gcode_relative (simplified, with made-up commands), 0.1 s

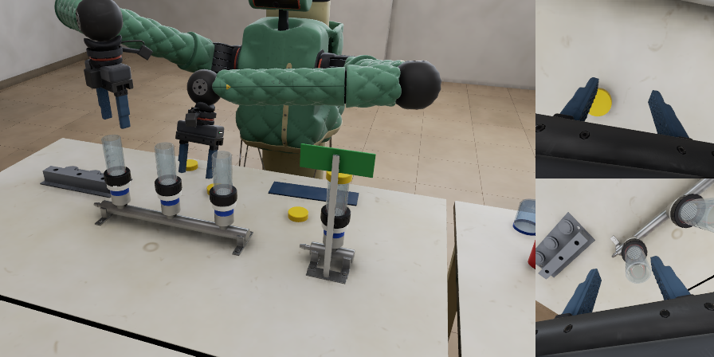R 874 -130 245, 0 0 -100, 44 90 0, 68. L 744 -13 71, 33 -2 -94, -8 -100 0, 68. Base. Camera 1670 495 612, -83 -28 -48, -33 95 1

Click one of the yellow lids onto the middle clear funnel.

T1 G91 G1 X-8.8 Y-1.2 Z-5.4 A0.0 B0.0 C12.1 S67.8
T2 G91 G1 X-7.4 Y9.6 Z-3.0 A0.3 B4.5 C0.0 S68.2
